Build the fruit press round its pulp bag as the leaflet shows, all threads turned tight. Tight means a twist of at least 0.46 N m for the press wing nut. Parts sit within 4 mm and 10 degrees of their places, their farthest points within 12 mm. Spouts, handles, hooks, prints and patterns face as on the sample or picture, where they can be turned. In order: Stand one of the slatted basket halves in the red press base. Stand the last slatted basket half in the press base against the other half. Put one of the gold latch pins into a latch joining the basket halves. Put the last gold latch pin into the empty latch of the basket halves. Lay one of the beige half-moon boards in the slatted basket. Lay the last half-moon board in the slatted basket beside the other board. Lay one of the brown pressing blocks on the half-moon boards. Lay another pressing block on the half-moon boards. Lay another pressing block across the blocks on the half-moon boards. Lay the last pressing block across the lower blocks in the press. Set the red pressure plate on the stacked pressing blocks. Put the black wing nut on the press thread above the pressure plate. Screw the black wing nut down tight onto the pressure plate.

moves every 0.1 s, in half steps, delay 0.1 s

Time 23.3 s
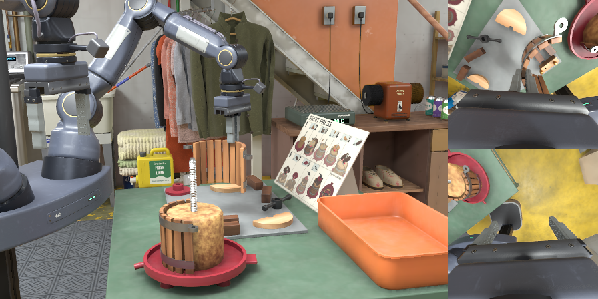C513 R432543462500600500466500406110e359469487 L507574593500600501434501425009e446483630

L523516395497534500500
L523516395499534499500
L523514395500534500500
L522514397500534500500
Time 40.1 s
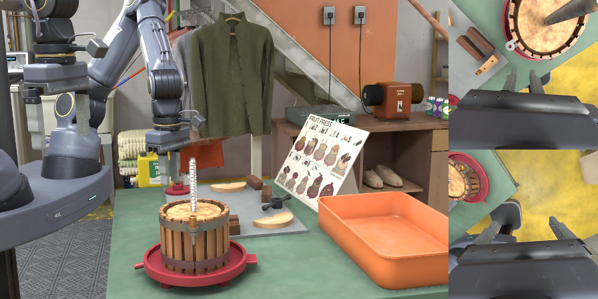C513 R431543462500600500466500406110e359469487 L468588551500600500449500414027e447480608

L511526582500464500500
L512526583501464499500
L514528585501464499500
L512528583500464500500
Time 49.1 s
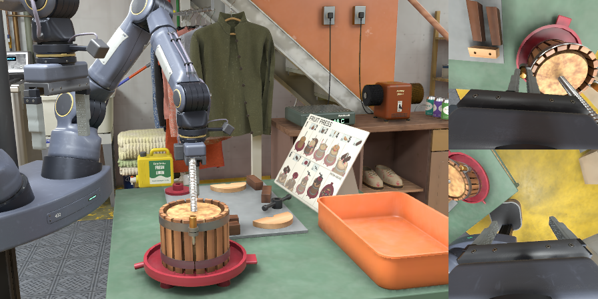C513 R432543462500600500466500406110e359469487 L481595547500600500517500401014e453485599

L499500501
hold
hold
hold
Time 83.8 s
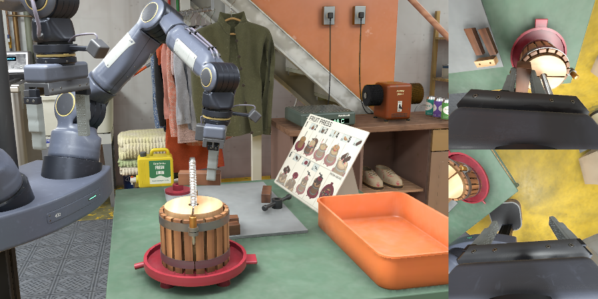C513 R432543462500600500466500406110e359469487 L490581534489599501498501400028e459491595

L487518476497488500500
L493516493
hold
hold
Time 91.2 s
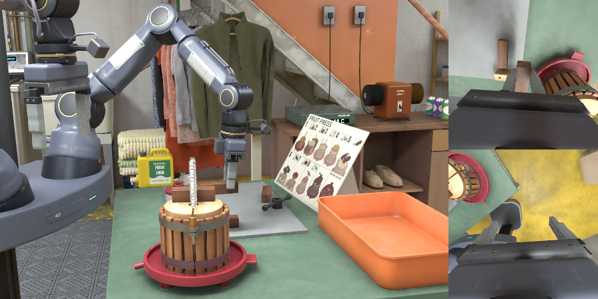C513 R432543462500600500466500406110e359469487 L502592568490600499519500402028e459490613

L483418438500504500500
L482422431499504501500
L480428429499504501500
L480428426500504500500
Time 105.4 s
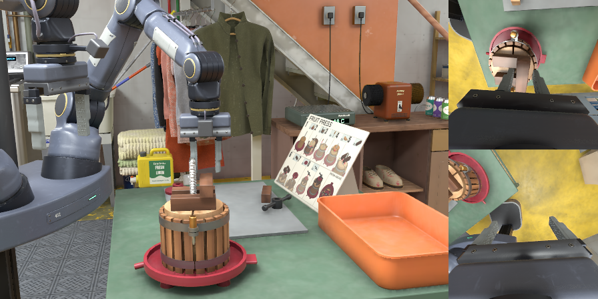C513 R431543462500600500466500406110e359469487 L491573534500600500600500503040e446481588

L535514592500504500500
L535524601500504500500
L534530602500504500500
L534532602500504500500
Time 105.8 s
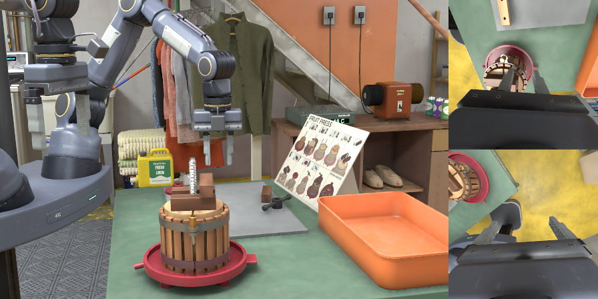C513 R432543462500600500466500406110e359469487 L498577552500600500600500500040e448480599

L532532601500504500509
L532532601500504500500
L532532601
L534532602500504500500e520516545
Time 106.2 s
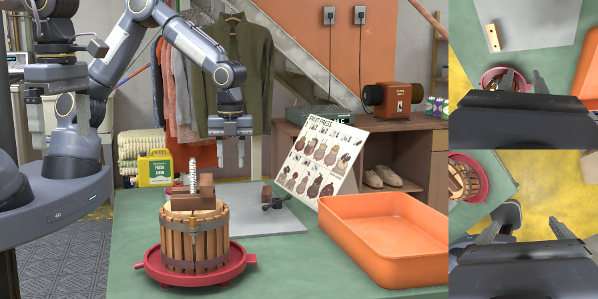C513 R432543462500600500466500406110e359469487 L506585574500600500600500497040e451482608

L532532601e521520547
L534532602500504500500
L532534601500504500500
L534532599501504499500
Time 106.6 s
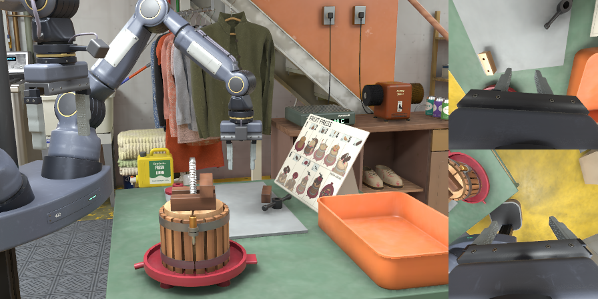C513 R432543462500600500466500406110e359469487 L513592596499600500600501494049e455487617

L532532601501504499500
L532532598
L534532599500504500500
L532532601
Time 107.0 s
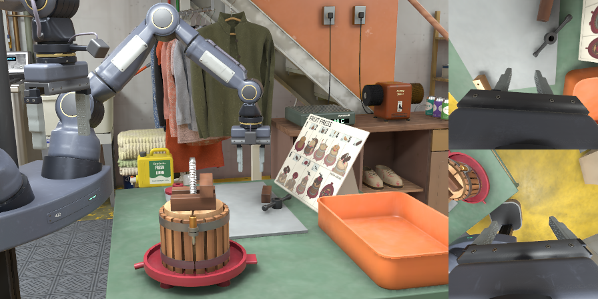C513 R432543462500600500466500406110e359469487 L521600617500600500600500492049e460494625

L532532601499504499500
L532532595
L532532598501504499500
L531536593501504499500
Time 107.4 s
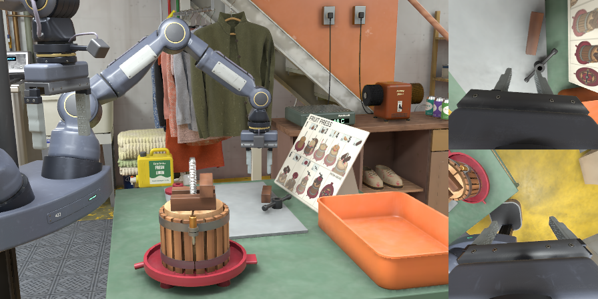C513 R432543462500600500466500406110e359469487 L529607639500600499599500489049e466505634

L528538588500504500500e521566541
L518534561e515556533
L510526535501502499500
L504514516
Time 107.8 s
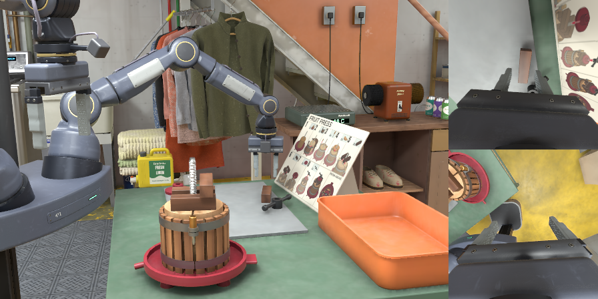C513 R432543462500600500466500406110e359469487 L534615656499600499599500487049e469516641

hold
hold
hold
hold
hold
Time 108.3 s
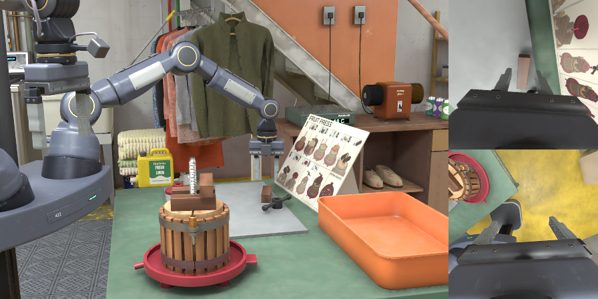C513 R432543462500600500466500406110e359469487 L534616657500600500599500486049e469517641

L499496496
hold
hold
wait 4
L497512500
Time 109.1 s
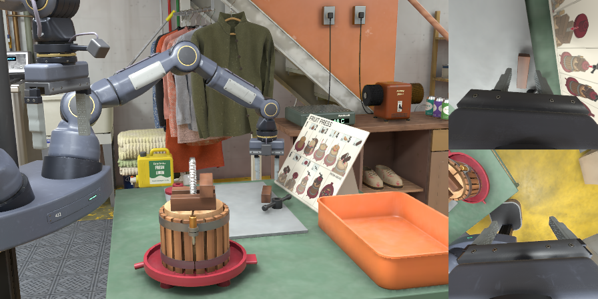C513 R432543462500600500466500406110e359469487 L535616656500600500599500486049e469517641

L497528500
L499540501
L499544501
L497534500
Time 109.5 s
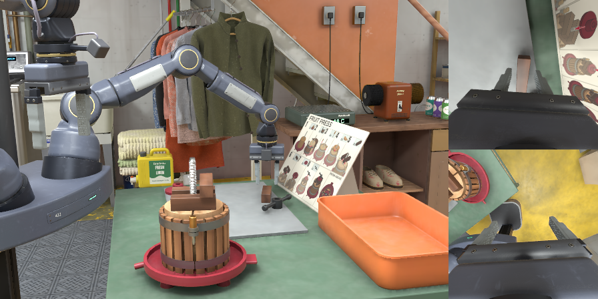C513 R432543462500600500466500406110e359469487 L535623656500600500599500486049e471522641

L497522500
L497510500
hold
hold
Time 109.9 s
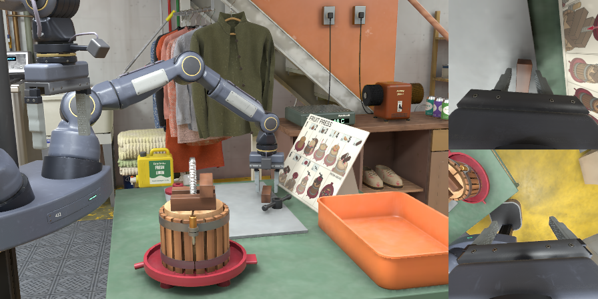C513 R432543462500600500466500406110e359469487 L534628657500600500599500486049e472524641

L499496499500500500460
L499498499500500500460
L499498499500500500460
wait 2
L497498500500500500462
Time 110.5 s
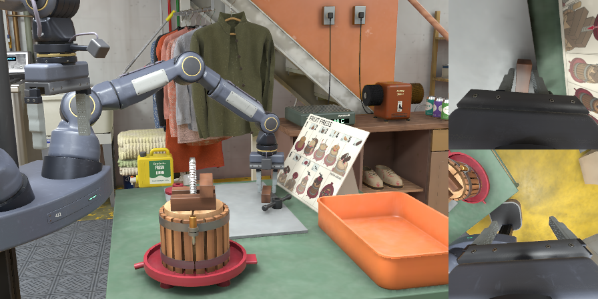C513 R432543462500600500466500406110e359469487 L535628656500600500599500486029e472524641

hold
hold
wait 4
L499478499
L497458497
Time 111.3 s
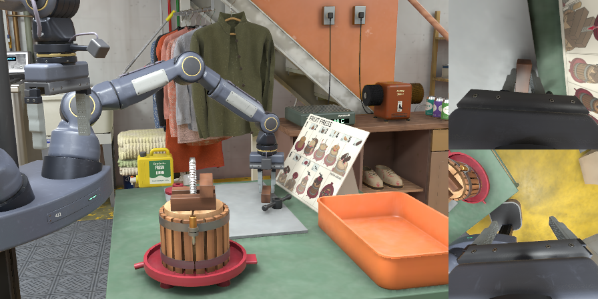C513 R432543462500600500466500406110e359469487 L534626656500600500599500486028e472523641

L487450484
L473452467500498500500
L459452445500496500500
L449452429
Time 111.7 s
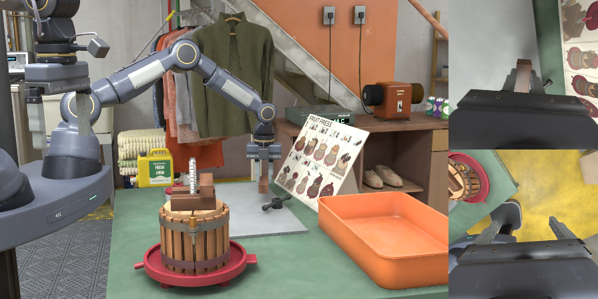C513 R432543462500600500466500406110e359469487 L530616650500600500599500488028e468511638

L442454422500498500500
L442460422500496500500
L441460421
L441460421500496503500e463446474
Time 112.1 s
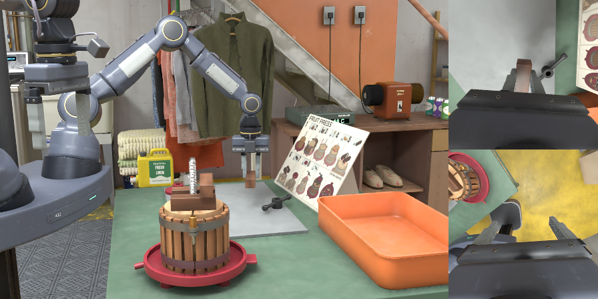C513 R432543462500600500466500406110e359469487 L516606630500600500600500490028e460495631

L439460419
L442462422500498500500
L442462422500496500500
L441460421
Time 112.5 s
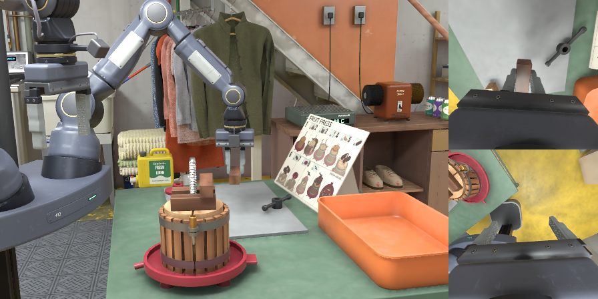C513 R432543462500600500466500406110e359469487 L505599615500600500600500493028e451484625

L442460422499498501500
L442460422499496501500
L441462421500496500500
L441462421
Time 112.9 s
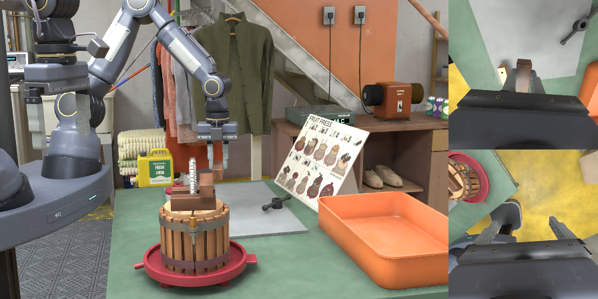C513 R432543462500600500466500406110e359469487 L492591598500600500600500495028e441477620

L442460422500498500500
L442460419499496501500
L445462422499496501500
L445462419e477490491
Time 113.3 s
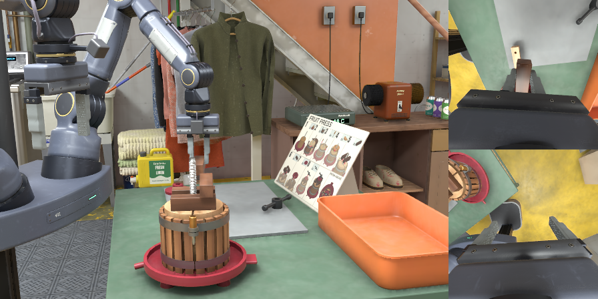C513 R432543462500600500466500406110e359469487 L480582580500600500600500497028e434472616

L448466416500496500500
L456470414
L469472407499496501500
L481478401
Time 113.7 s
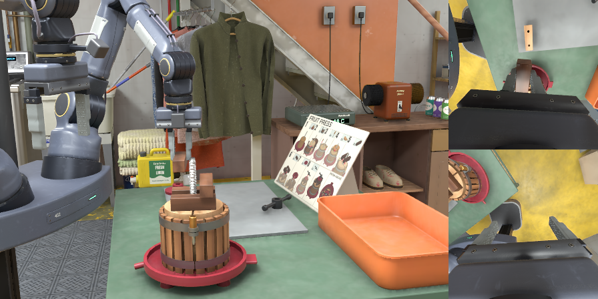C513 R432543462500600500466500406110e359469487 L470575558499600500600501500028e432471611

L496486400499496499500
L510494400
L519502402500498500500
L519508414500496500500
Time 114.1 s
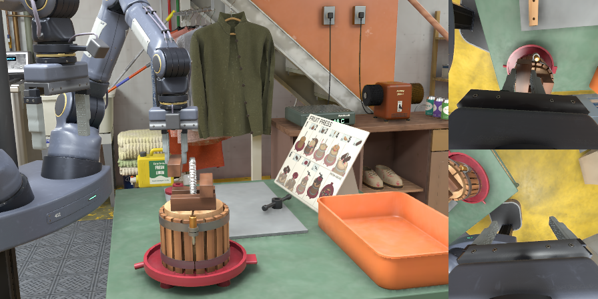C513 R432543462500600500466500406110e359469487 L472574538500600501600500502028e438475595

L513512439
L509516463
L504510484497500500500
hold
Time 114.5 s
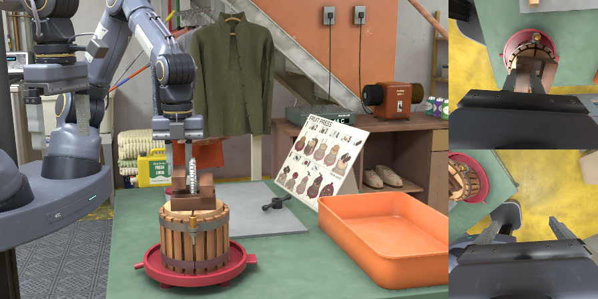C513 R432543462500600500466500406110e359469487 L475577528500600500600500504028e441479587

hold
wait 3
L497500503
L497500506
hold
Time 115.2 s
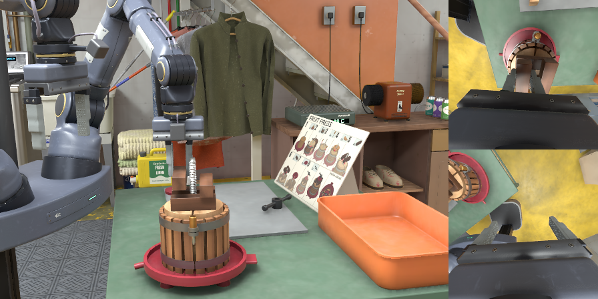C513 R432543462500600500466500406110e359469487 L474577529500600500600500504028e441478587

hold
hold
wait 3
L499510501
L500520500
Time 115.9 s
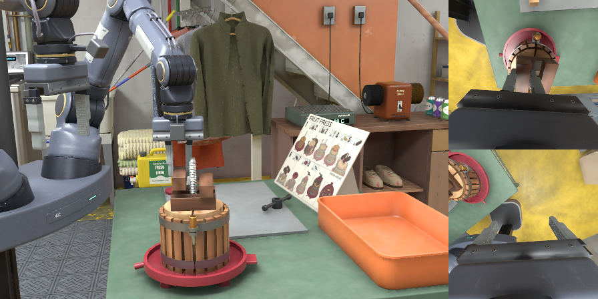C513 R432543462500600500466500406110e359469487 L474577529500600500600500504028e441479587

L500522500
L499516501500500500512
L499508501
hold
